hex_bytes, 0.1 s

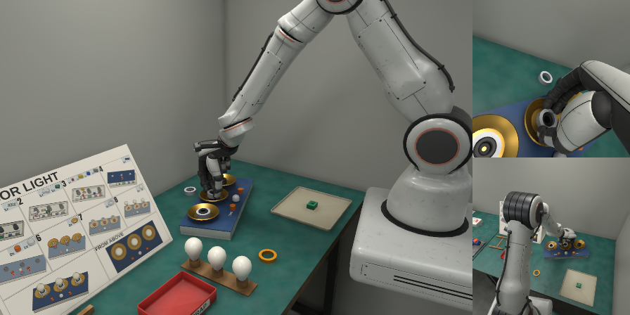R -83 528 1029, 0 100 -1, -47 1 88, 33, tips 22 38 176, 33 91 177, 8 93 177, -14 61 79, -31 60 72. Base. Camera 594, 0 37 93, 100 1 0

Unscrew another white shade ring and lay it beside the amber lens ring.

7FF7FD7F2800800800DF0800800800800800800800800800800800800800800800800800800
